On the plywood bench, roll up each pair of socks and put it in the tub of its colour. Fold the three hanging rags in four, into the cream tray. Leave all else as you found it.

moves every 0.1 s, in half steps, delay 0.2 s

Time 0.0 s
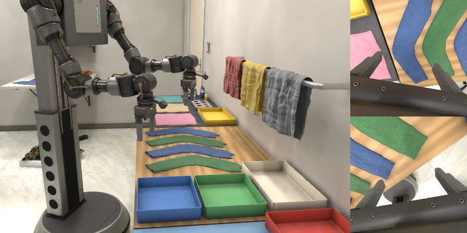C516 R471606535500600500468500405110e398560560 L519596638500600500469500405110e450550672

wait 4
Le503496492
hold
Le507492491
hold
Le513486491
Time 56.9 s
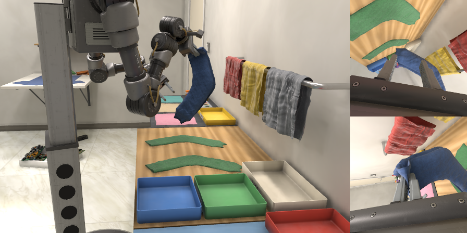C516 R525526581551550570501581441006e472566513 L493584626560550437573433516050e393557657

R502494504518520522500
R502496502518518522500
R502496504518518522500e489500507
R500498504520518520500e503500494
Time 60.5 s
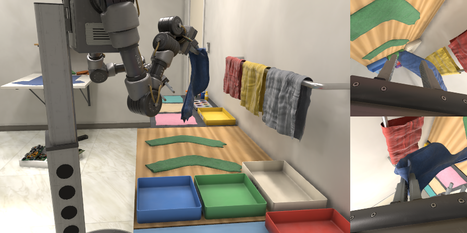C516 R525524583555547569460587473006e473566514 L493584626560550437573433516050e393557657

hold
hold
hold
hold
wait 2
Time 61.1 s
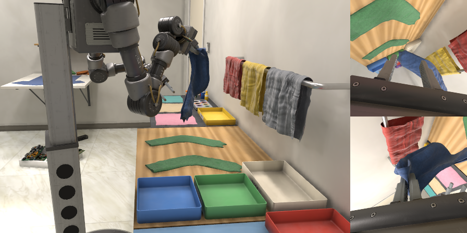C516 R525524583555547569460587473006e473566514 L493584626560550437573433516050e393557657

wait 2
R504500498500504500500 L505500490498496502503
R509500495500506500500 L508498481498490504507
R517500492500510500500 L513496467496484504500
R521500490500512500500 L516494461496478504505
R523500490500514500500 L518494456494476503500
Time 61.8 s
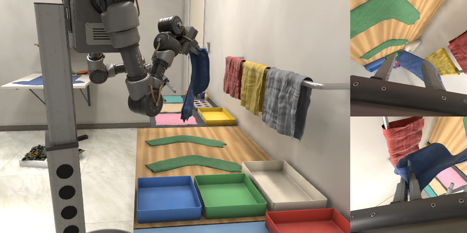C516 R527524583557547567459587474006e474565513 L494584623562550440573435521057e393559654

R523500490500514500500 L518496456495476506505
R521498490500514500500 L520496456495476506500
R523500490500514502500 L520496456495474506505
R523498490500514500500 L518496456494474503500
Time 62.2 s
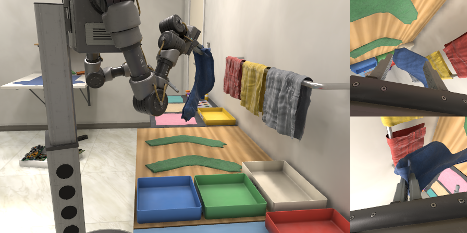C516 R531524581563547562457587478006e480564512 L498583614570550449570438535067e391564643

R523500488500516500500 L516496455494476503505
R521498488500516500500 L518496456494476503500
R523500490500514500500 L518496456495476506505
R523500490500514500500 L519496454495474506500
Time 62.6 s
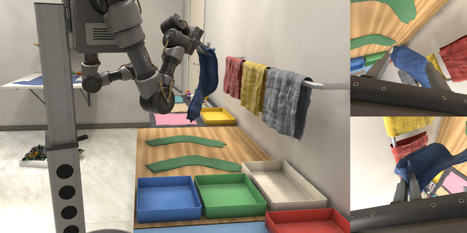C516 R535524579568547556455587481006e484563511 L501582607575550457566441547077e391567633

R523500490500514500500 L518496456495474506505
R521498488502514500500 L518496456494474503500
R521500488500514500500 L518494456494476503505
R521500488500514500500 L516496455496476504500
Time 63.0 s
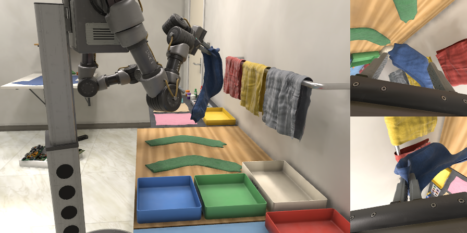C516 R540524577574547549453587486006e492560510 L505581597580552470558446561087e390570610

R521498490500514500500 L516496459495476506500e496480371
R515498493500510502500e512492505 L511498473e492488437
Re501496506 L503498486498492502500e487500515
Le486510565
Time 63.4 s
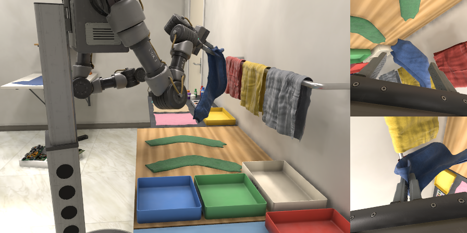C516 R544524575578547542452587490006e496558510 L508581589582553480550450570092e390567589

Le489510577
R504500500500504498500 L503500494500496500505e495504534
R513500493502508498500 L510498475498486502500e502494462
R517500488502510500500 L513498467496484504500e504492438
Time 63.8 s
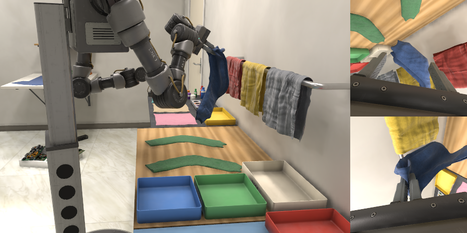C516 R544524575578547541452587490006e496558511 L508581590582553481549450571094e388569600

L508498477e504498476
Le503506526
R499500506500502500500 L500500500500496500505e504504524
R508500503500506500500 L506498484498488502500e509496467
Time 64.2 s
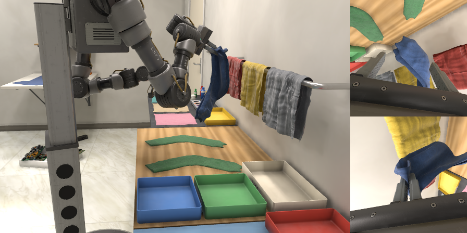C516 R546524573580547538452587493006e499557510 L510580585583554486545452575097e389568595

R515498493500510500500 L511496471496484502500e516492443
L509496471498488502500e518500484
Le520510544
Le523512575
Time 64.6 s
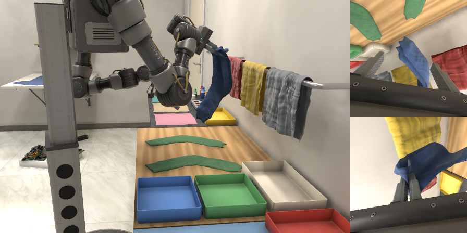C516 R548524573581547535451587495006e500556510 L511580582583555491539454579102e390568591

R499500508500502500500 L500502504498498502505e524510563
R506500503500506500500 L505500488496490502500e527500495
R515500491500510500500 L511498469496484504500e526492438
R515498485 L511496467498486504500e525494450
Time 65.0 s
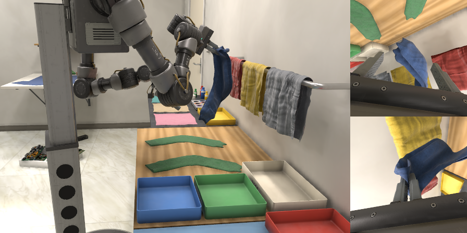C516 R548524574582547533451587496006e501556510 L511580581583556493537455581107e395570600

Le524500500
R500500500 Le523506536
Re520492482
Re542482464
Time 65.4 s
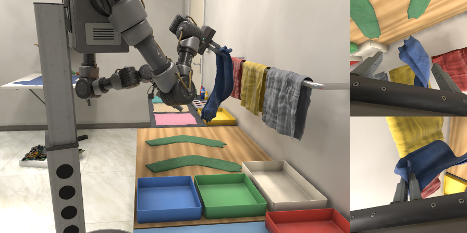C516 R550524571583547531451587498006e502555510 L513580576582557497533456584107e400570597

Re559470449
Re561466450 L501500492502500500500
Re561460454 L501500494502500500503
R497492512502500498500e589426450 L500500496500496500500
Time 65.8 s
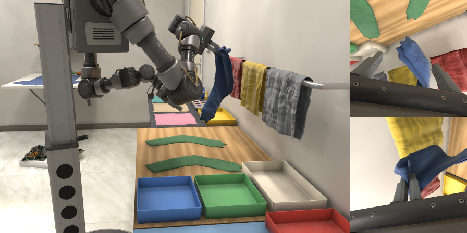C516 R550524572583547530451587497006e512550502 L513580577582557498533456584107e400570598

R501494510500502498500e623376438 L503498492498492500500
R511502495500506500500e608376442 L505500488498492502500
R514508483e558426463
Re513480489 L503500494
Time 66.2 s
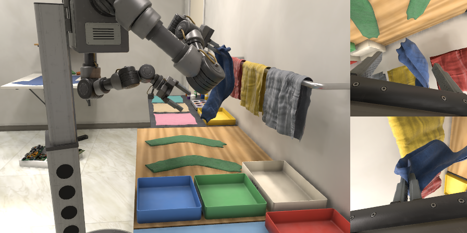C516 R550523573584546529452588498006e531531492 L513580576582557500530457585110e401569593

hold
hold
hold
L500500500
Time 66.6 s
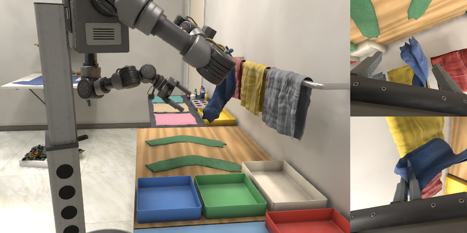C516 R551524571584547528451587499006e533529490 L514580575582558501530457585110e402569592

hold
hold
hold
hold
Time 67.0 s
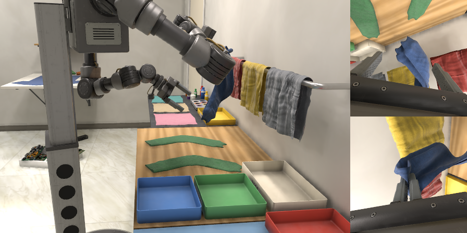C516 R551524571583547528451587499006e533529490 L514580575582558501530457585110e402569592

hold
hold
hold
hold
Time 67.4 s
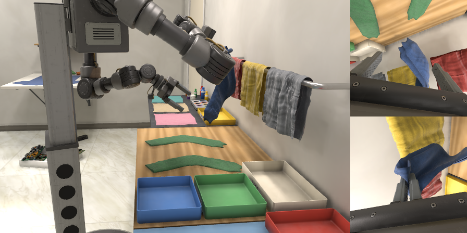C516 R551524572584547528451587499006e533529490 L514580575582558501530457585110e402569592

hold
hold
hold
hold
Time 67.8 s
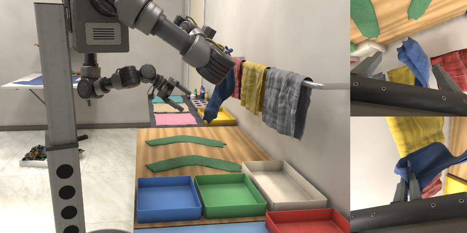C516 R551524571584547528451587499006e533529490 L514580575582558501530457585110e402569592

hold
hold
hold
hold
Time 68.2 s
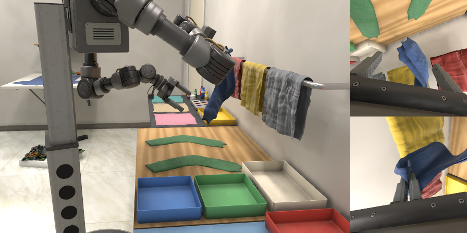C516 R551524571584547528451587499006e533529490 L514580575582558501530457585110e402569592

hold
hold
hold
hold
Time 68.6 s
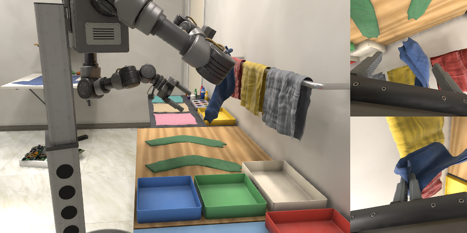C516 R551524571584547528451587499006e533529490 L514580575582558501530457585110e402569592

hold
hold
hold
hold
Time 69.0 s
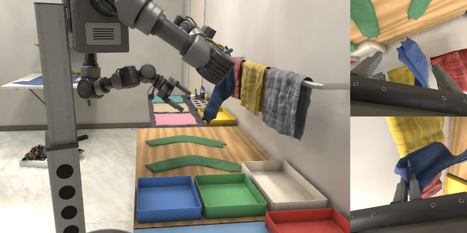C516 R551524571584547528451587499006e533529490 L514580575582558501530457585110e402569592

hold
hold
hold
L502500500
L510502501494496499500
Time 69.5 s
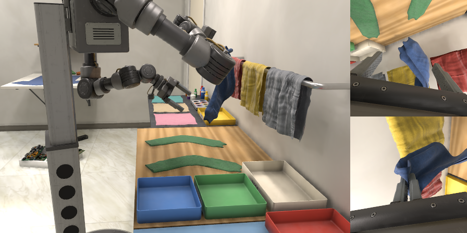C516 R551524571584547528451587499006e533529490 L514580575582558501530457585110e402569592

L522506500488494499494e519502512
L538512500482490500500e529502513
L550520501478488500491e535500511
L556522499474486499500e536498503
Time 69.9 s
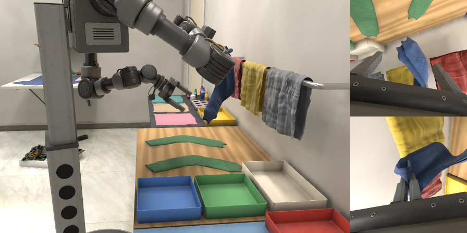C516 R551524571584547528451587499006e533529490 L516580575582557500527461588108e405569593

L556526499476486500497e536498503
L554526499482490500500e543498512
L554528499488492499496e545498516
L554530499e546498523
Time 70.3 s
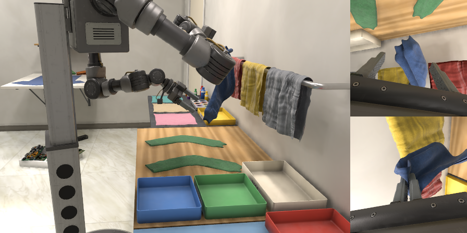C516 R551524571584547528451587499006e533529490 L527585575582557499519475595098e412569594

L552534499498500500497e546496519
L550536499e548494523
L546536500e548492527
L538530500e542492526
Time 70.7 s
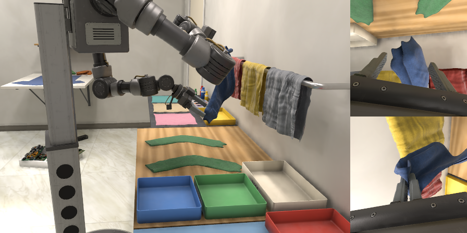C516 R551524571584547528451587499006e533529490 L537591575582557498517479596091e421568598

L528522501e532494519
L514512499e517496510
Le508498505
hold
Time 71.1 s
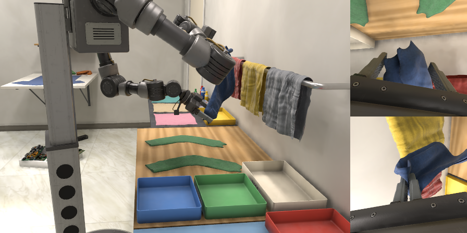C516 R551524571584547528451587499006e533529490 L544596574582557498517479596091e427567601

hold
hold
L500500500
hold
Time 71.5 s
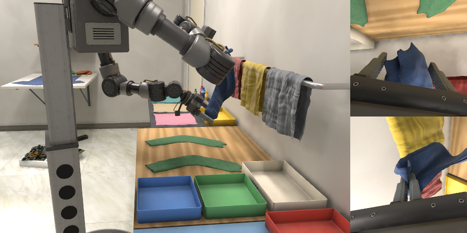C516 R551524571584547528451587499006e533529490 L545597575582557498517479596091e428567602

L500500500500500500492
L502498496
L505498494
L505496492500500500492e510498499
L505498492e511498507
L505498490500500500492e512498505
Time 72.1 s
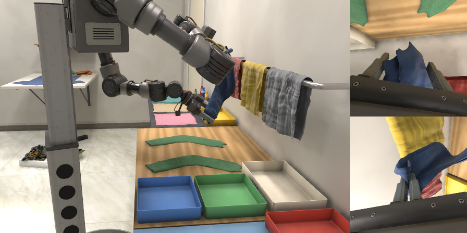C516 R551524571584547528451587499006e533529490 L545597574582557498517479596077e428566602

L505498490e510498499
L503498492500500500491e506498497
hold
L500500500
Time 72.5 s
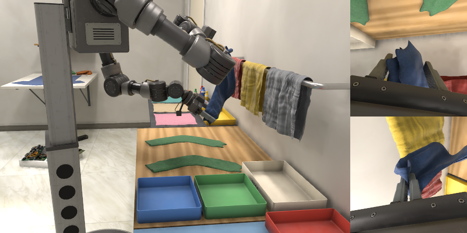C516 R551524571584547528451587499006e533529490 L546596572582557498517479596059e430566602

L500500500500500500492
hold
L500500500500500500492
hold
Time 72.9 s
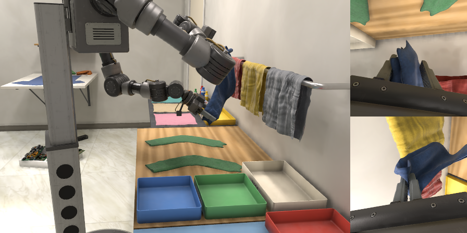C516 R551524571584547528451587499006e533529490 L546596572582557498517479596052e431566602

L500500500500500500492
hold
L500498500500500500494
hold
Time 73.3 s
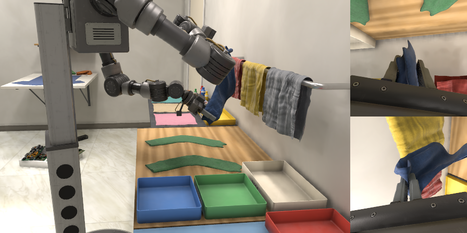C516 R551524571584547528451587499006e533529490 L546596572582557498517479596035e431566602

hold
L498500500500500500492
hold
L500500500500500500492
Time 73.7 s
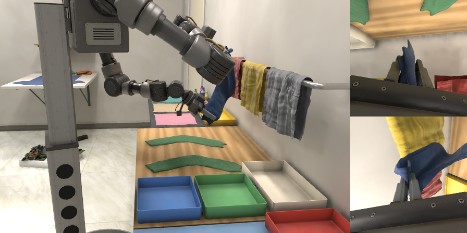C516 R551524571584547528451587499006e533529490 L546596572582557498517479596021e431566602

L500500500
L500500500500500500494
hold
L500500500500500500497
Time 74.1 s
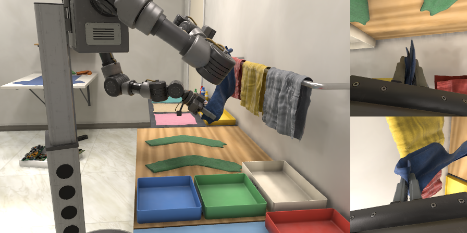C516 R551524571584547528451587499006e533529490 L546596572582557498517479596006e431566602

hold
hold
hold
hold
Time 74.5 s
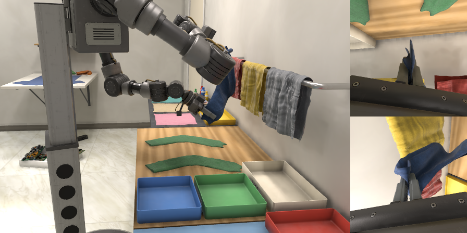C516 R551524571584547528451587499006e533529490 L546596572582557498517479596004e431566602

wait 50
Re510482499
Re524460496
R500498500e533446495
Re530446497
Re526448499
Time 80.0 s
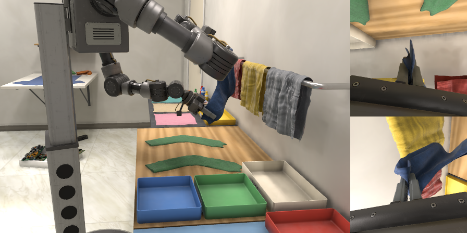C516 R551524571584547528451587499006e536523489 L546596572582557498517479596004e431566602

Re524448500
R498500502500498500500e518460502 L496498500500502498500
R497502508498494500500e508482503 L492496499500506496500e486504501
R492506515496488502500e498504502 L486494499503510494500e472508501
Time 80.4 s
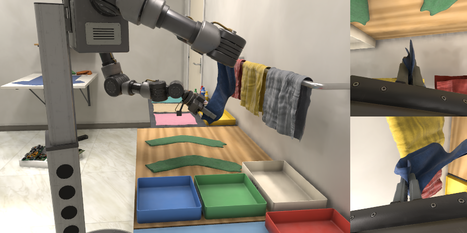C516 R551524572584547529451587499006e541513489 L546596572582557498517478596004e430566602

R488508523496482504500 L482490498503516490500e462510500
R485510529494478503500 L478488498505520488500e455512504
R485508529494478503500 L476486498505520486500e453510504
R485508529494478501500 L476486498505520486500e455508504
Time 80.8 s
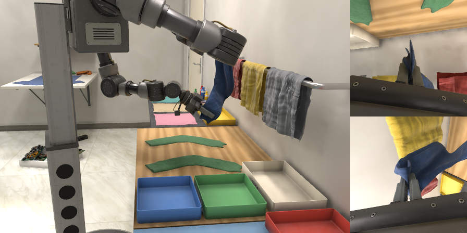C516 R549525575579549536451586491006e540516489 L543594571585553491525475594004e424568602

R485508529496478502500 L476484498505520486500e458508502
R485510529494476501500 L474484497505520486500e459508504
R485510531494476503500 L474482496505522486500e461506504
R483510531494476503500 L474482497505522486500e465504505
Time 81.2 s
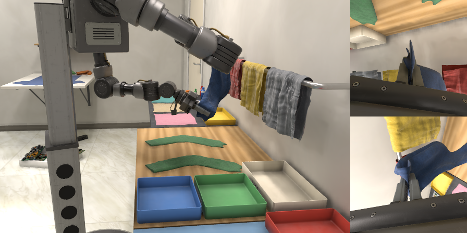C516 R547527581573552545452585480006e536523490 L538592571587546482534469589004e416569603

R483508529494476503500 L474480497505522488500e471504511
R483508527494478501500 L474482497505520488500
R483508527494478501500 L474482497505520488500
R483508527494478501500 L474482497505520486500
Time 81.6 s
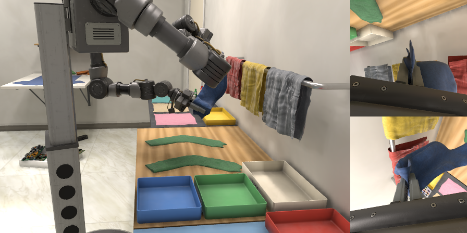C516 R544528586565555553453583470006e530532494 L534588571587540472543464583004e411570603

R483508527494476501500 L472480497505522486500
R483506527494478501500 L472478497503522486500
R483506527496480502500 L472476497501520486500
R484506525496484502500 L472476497498518484500
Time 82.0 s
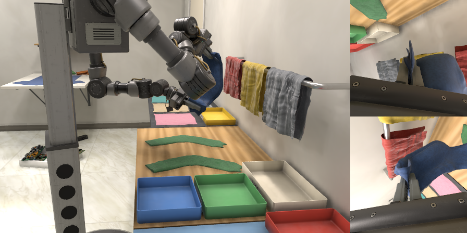C516 R540530591554558560458581459006e516546504 L528584570586533461551456574004e407570613

R484508525498486502500 L472476497498518482500
R484506523498486502500 L472474497498518482500
R484506525498484504500 L472472497498518482500
R484504525498484504500 L470472499498518482500
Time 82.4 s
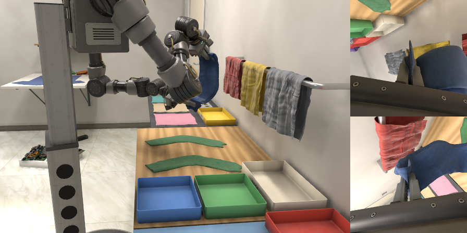C516 R537531596547560565461580454006e506552513 L523579569584523450554451569004e404570621

R484506525498486502500 L470470499498518482500
R482506522498486502500e466504537 L470468497498518482500
R482506522498486502500e466502537 L470468497498518484500
R482506522498484504500e468500539 L468468497498518484500
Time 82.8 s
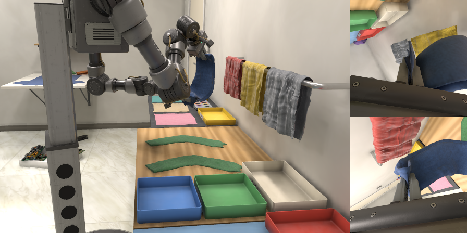C516 R534532601539562568465578449006e498554521 L517574569580512441555446563004e401569627

R482506522498484504500e474498536 L468468499498518482500
R480502522500484502500e481494532 L468466499496518482500
R480504522498486502500e485492529 L468466499496518482500
R484504519498488502500e490492523 L470468497498516484500
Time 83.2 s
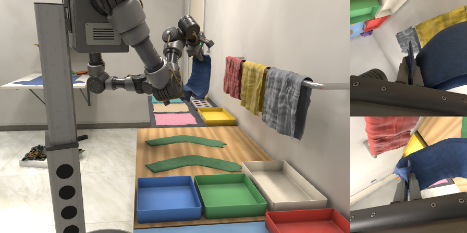C516 R531533605531563571468577445006e492553528 L511568569573502432556440558004e400567634

R489502513498490502500e498492518 L476476498499512488500
R493500507500492502500e503494510 L484484498499508492500
R496500504 L492492499
hold
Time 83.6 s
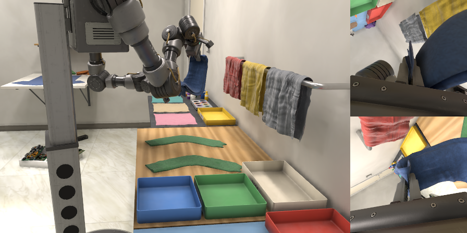C516 R528534608525564572471576442006e491552531 L507563569567496426555437554004e400566637

hold
hold
hold
R500500500500500500514
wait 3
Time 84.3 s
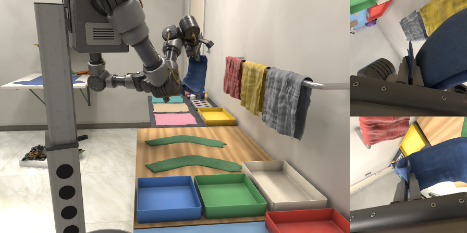C516 R528534608524564573472576442006e491552532 L506562569566495425555436554004e399566638

R500498500500500500520
hold
hold
hold
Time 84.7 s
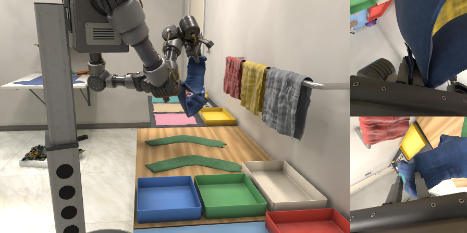C516 R528534608524564573472576442034e491552532 L506562569566495425555436554004e399566638

R500500498500500500505
R497492490
R494484481
R491472469
